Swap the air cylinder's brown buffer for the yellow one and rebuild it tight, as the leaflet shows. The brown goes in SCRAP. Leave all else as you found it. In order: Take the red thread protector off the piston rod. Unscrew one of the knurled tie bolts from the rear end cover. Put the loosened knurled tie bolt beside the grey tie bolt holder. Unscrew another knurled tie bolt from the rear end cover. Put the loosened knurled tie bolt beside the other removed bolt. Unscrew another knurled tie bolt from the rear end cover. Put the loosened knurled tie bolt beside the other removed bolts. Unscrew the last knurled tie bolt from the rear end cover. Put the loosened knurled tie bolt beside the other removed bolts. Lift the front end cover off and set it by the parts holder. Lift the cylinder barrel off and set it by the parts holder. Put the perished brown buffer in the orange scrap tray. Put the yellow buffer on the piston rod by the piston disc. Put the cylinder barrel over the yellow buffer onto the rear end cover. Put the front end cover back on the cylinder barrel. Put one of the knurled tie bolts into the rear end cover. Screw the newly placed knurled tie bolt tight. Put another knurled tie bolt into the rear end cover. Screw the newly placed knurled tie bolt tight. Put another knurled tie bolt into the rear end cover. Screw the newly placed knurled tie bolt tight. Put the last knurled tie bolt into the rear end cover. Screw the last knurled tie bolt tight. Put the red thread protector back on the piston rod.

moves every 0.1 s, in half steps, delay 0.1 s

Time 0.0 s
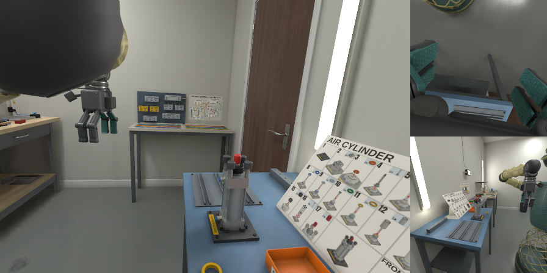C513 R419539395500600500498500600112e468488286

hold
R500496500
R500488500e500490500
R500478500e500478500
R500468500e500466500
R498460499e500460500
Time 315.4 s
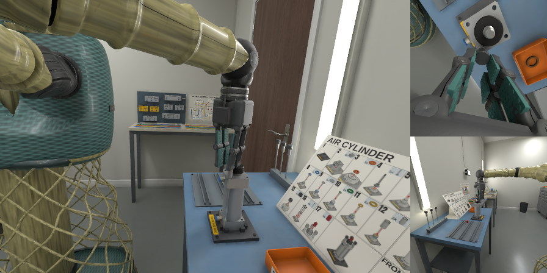C513 R515539359500600500573500431019e430476275

R493500515500598500500e504502501
R496500518500596500500
R499500517500596500500
R502500517500596500500
R505500517498598499500
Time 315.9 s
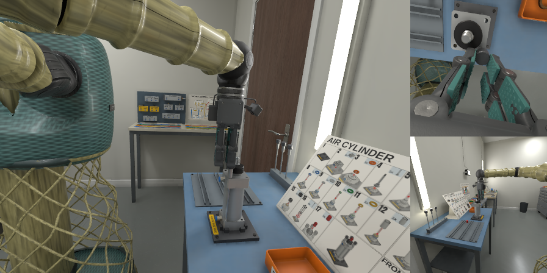C513 R514539362500600500489500401019e431475276

R506500515498596499500
R505500509500566500500
R503500505500534500510
R500500503500514500506
hold
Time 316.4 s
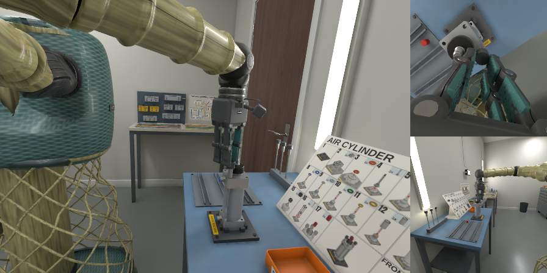C513 R515539365500600500428500430020e434473278

R499498502
hold
hold
hold
R495498496500456500500
R490498490500414500500e488514493
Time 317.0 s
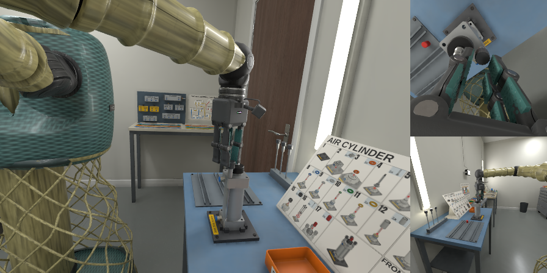C513 R515539365500600500430500429025e434473278

R491500485500402500500e486516492
R494500485500402500500e488512493
R500498487500404500500e492506497
R501500488500402500500e494504498
R503500487500402500500e494504498
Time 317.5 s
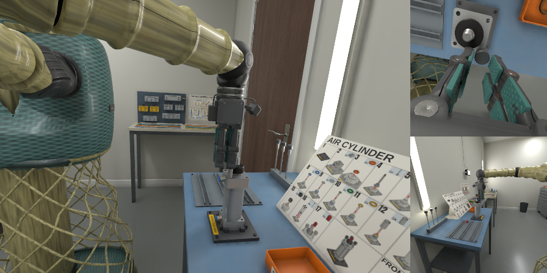C513 R514539361500600500515500401025e430476276

R506498487500404500500e495508496
R509498489500402500500
R511500493500402500500
R512500494500404500500
R514498496500402500500
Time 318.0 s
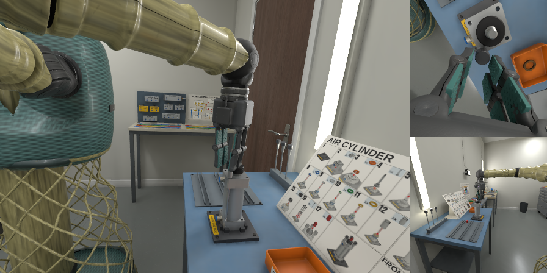C513 R516539358500600500588501452025e430477275

R514500498500402500500
R513500503500400500500
R513500506498398499500
R514498508498398499500
R513498510500398500500e515504507
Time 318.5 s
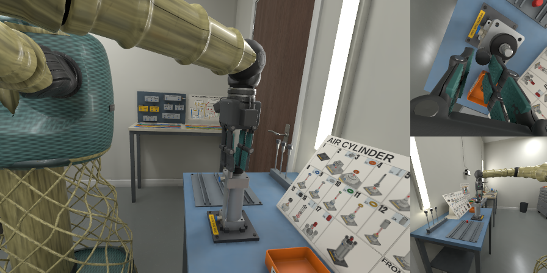C513 R520539358500600500590500544025e432475277

R511498511500406500500e512506504
R507500508500436500500e508500503
R503500505500466500486e505494504
R499500504500486500500
hold
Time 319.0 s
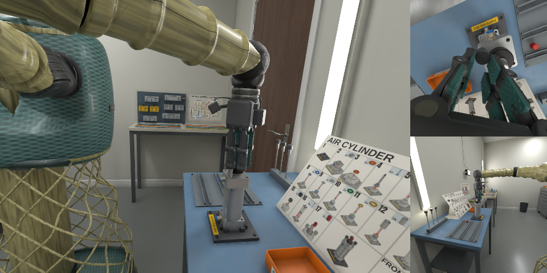C513 R522539360500600500548500587020e435475278

R499498502
R497498500500508500500
R494498498500544500500
R491498493500582500500
R488498493500598500500
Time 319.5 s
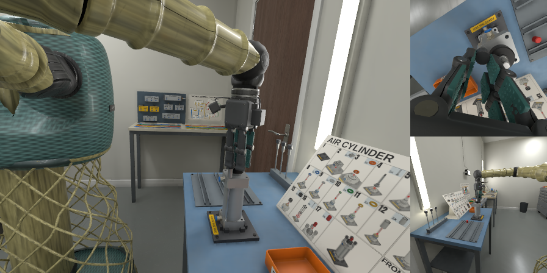C513 R522539359500600500567500575019e434475278

R485498496500600500500
R484498498500600500500
R484498500500600500500e486508492
R485498503500600500500e491508495
R485498506500598500500e491504495
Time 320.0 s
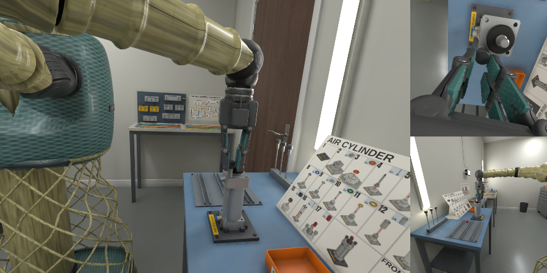C513 R518539357500600500599500489019e431476276

R487498507500596500500e492506494
R489498511500598500500
R490498513500598500500
R492498514500596500500
R493498515500596500500
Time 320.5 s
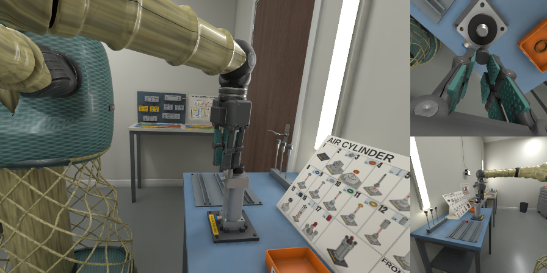C513 R514539360500600500551500414019e430476275

R496498518498598499500
R499498517498598499500
R502498517500598500500
R506498515500600500500
R506498515500594500500e514496508
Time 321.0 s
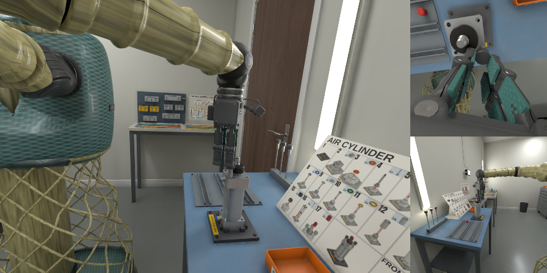C513 R514540364500600501462500408019e432474276

R505498509498566499500
R503498505500534500510
R500498503500512500506
hold
hold
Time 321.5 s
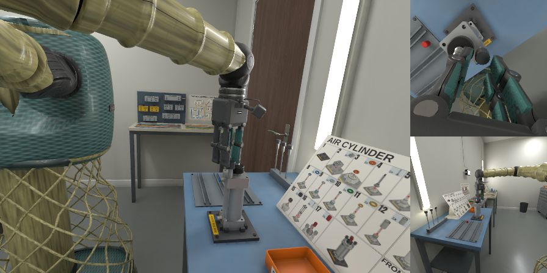C513 R515539365500600501427500431025e434473278

hold
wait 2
R495500496500458500500
R491500488500416500500
R491498485500402500500
R496498486500404500500
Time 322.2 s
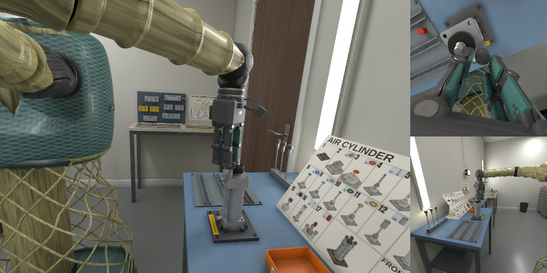C513 R514540364500600500452500412026e432474277

R500500487500402500500
R501500488499404502500
R503498487500404500500e494512495
R504498488500402500500
R507500488500402500500
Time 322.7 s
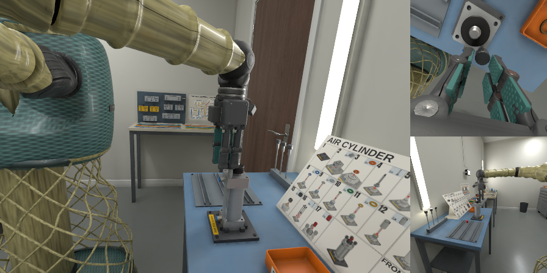C513 R514539360500600500541501409026e430476275

R512500491500404500500
R512498494500404500500
R512498497500402500500
R514500498500400500500
R516500502500400500500
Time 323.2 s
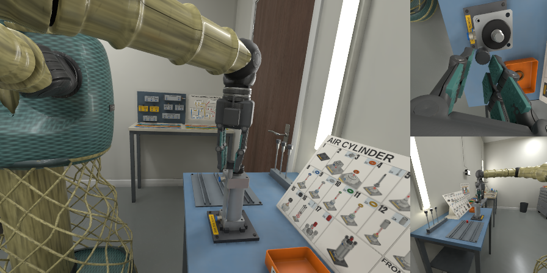C513 R517539357499600500598501478026e430476276

R515498507500398500500e513504506
R514498508500398500500e513504506
R511500509500400500500
R510498510501406498500
R505498509501434498500
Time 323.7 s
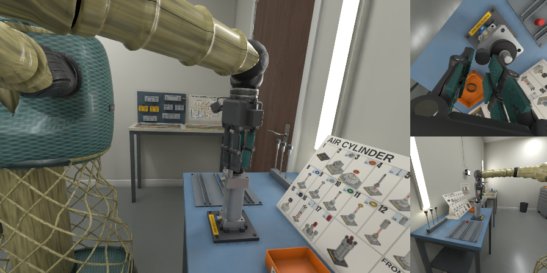C513 R521539358499600500574501567026e434476277

R502500507500466500486
R500500503
R499498502498496499500
R500498500
R500498500500508500500
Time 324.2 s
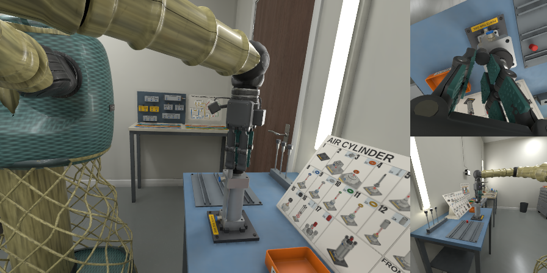C513 R522539360500600500548500588019e435475278

R495498496500544500500
R492498494500580500500
R489498491500598500500
R487498494500600500500
R485498496500602500500
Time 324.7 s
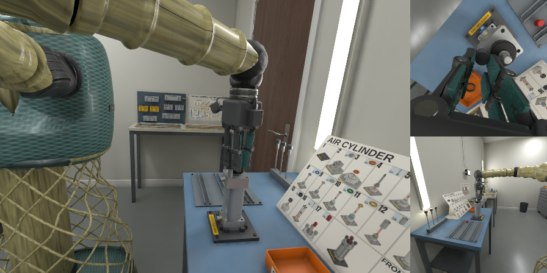C513 R521540358500600500585500553019e433475277

R484498498500602500500e488510493
R483498502500600500500
R485498506500598500500
R487498507500596500500
R487498510500596500500
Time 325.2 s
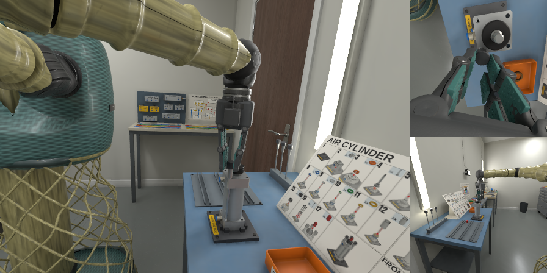C513 R517540358500600500592500462019e430476275

R489498511500596500500
R492498514500596500500
R493498515500598500500
R495498516500598500500e506502502
R498498516500596500500
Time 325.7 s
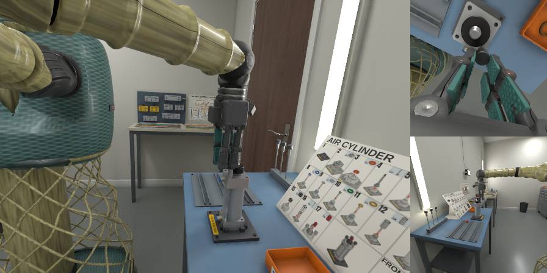C513 R514540361500600500526500403019e430475276

R500498516500596500500
R505498517500598500500
R506498515500596500500
R504498511500566500500
R502498507500532500510
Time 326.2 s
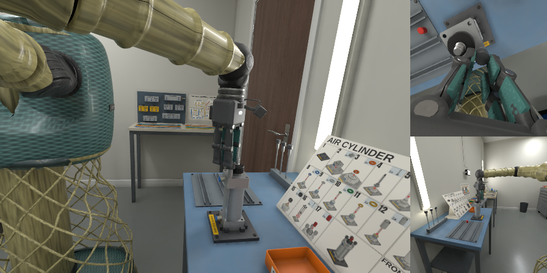C513 R515540364500600500438500421019e433474277

R499498504500514500506
hold
hold
hold
hold
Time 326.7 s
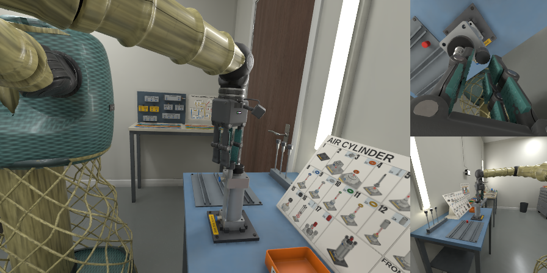C513 R515539365500600500427500432026e434473278

R497500495500456500500
R491500488500414500500
R491498485500402500500
R496498486500404500500e489512494
R499500489500402500500e491512495
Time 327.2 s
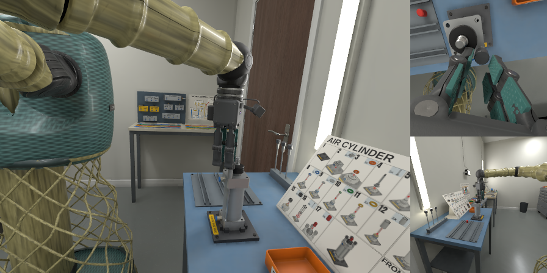C513 R514539363500600501478501402026e431474276

R500500487500402500500e492508497
R503498487500404500500e494508495
R507498488500404500500
R509500489500402500500
R511500493498404499500
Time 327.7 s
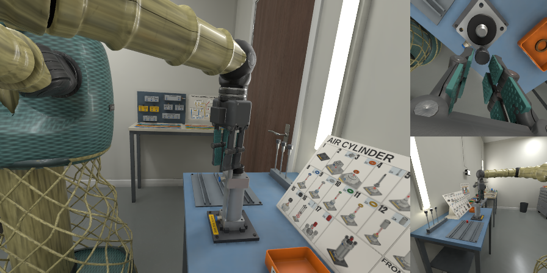C513 R515540359500600501565501424026e430477275

R512500494498404499500
R514498496500402500500
R514498498500400500500
R513498503500398500500
R513500506500400500500e512500507
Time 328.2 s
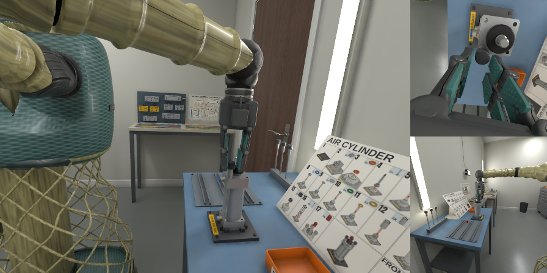C513 R518540357500600500600500507026e431476276

R514500508500400500500e515504507
R513498510500398500500
R510498510500404500500
R505500509500434500500
R502500507500466500486
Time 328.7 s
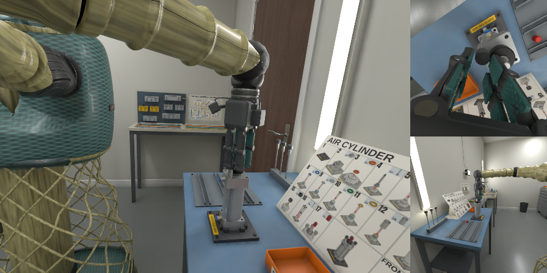C513 R522540359500600500556500583026e434475278

R500500503498486499500
hold
hold
R500498500500508500500
R495498496500544500500
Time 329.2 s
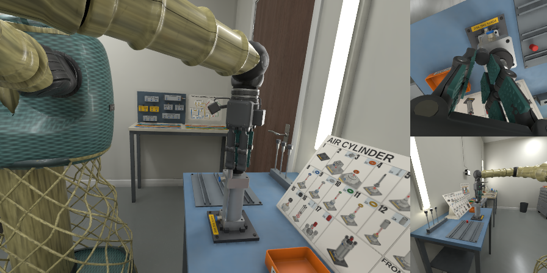C513 R522540360500600500548500588019e435475278

R492498491500582500500
R489498491500598500500
R487498494500600500500
R485498496500602500500
R484498498500602500500e488512493
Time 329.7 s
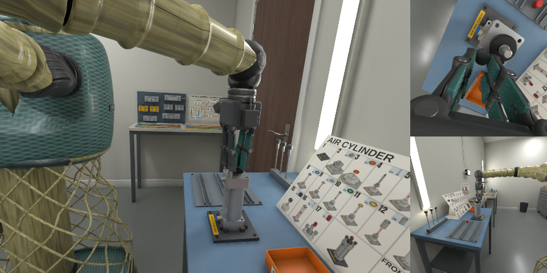C513 R519540358500600500596500527019e432475277

R486498502500602500500
R485498506500600500500
R485498509500600500500
R489498511500600500500
R489498511500600500500
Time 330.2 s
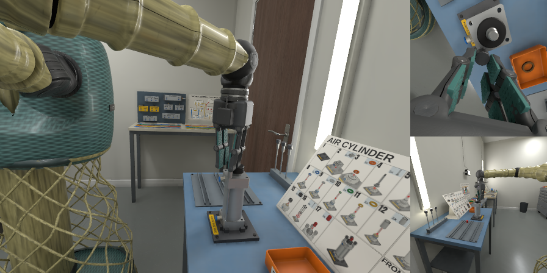C513 R516540359500600500579500439020e430476275

R491498511500600500500
R493498512500600500500
R493498515500598500500
R498498516500598500500e509502505
R502498517500600500500e512498507
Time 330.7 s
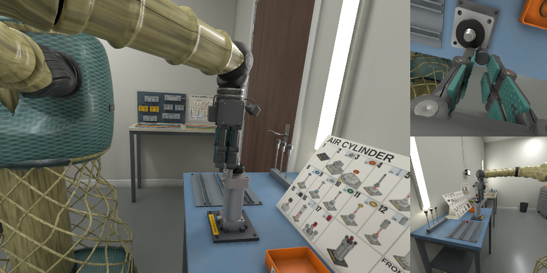C513 R514540362500600500499500400020e431475276

R506500515500602500500e512492507
R507500513500598500500e512492507
R507500508500568500500
R503498505500536500510
R500498503500516500506
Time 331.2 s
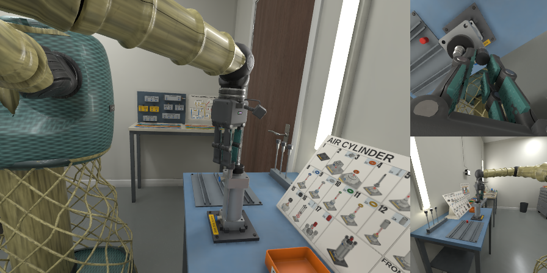C513 R515540365500600500430500428021e434474278

hold
hold
R500500500500494500500
R505500494500472500500
R508500486500448500500
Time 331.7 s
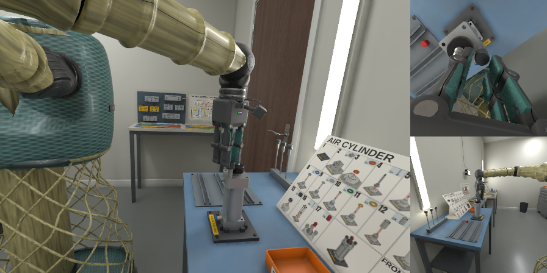C513 R515540365500600500430500428026e434473278

R511500486500438500500
R513498490500442500500
R510498497500462500500
R504498501500484500483
hold
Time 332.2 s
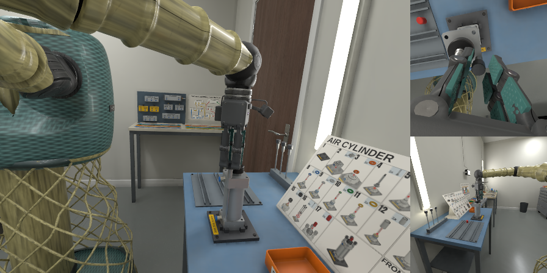C513 R518540362499600500469500405026e434474278

R499500502
hold
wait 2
R499500502500534500500
R499500502498568499500
R499500502498582499500
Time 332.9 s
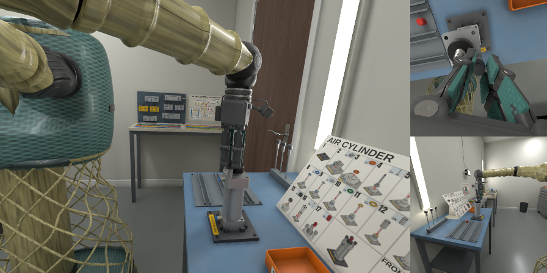C513 R518540362500600500460500408017e434473278

R500500500500580500500
R500500500500558500500e502504501
R500500500500532500500
R500500500500514500500
hold
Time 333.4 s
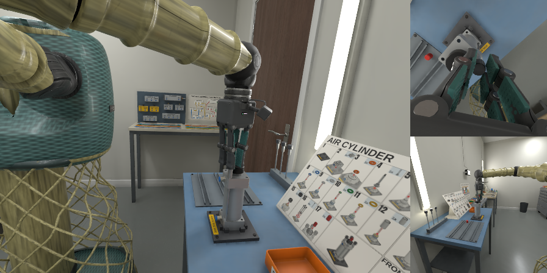C513 R518540362500600500417500444017e434473278

hold
R500500500498502499510
R500500500498502499509
hold
R500498503
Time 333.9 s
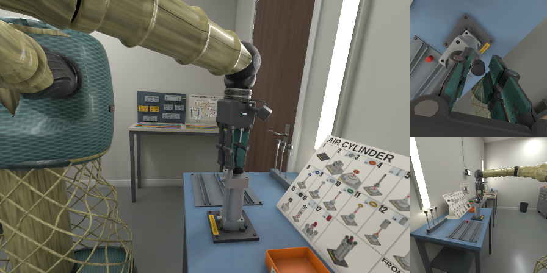C513 R518540362500600500416500446026e433473278

R499494504
R499478504
R503458505500496500500
R518446519500482500500
R536446538500462500503
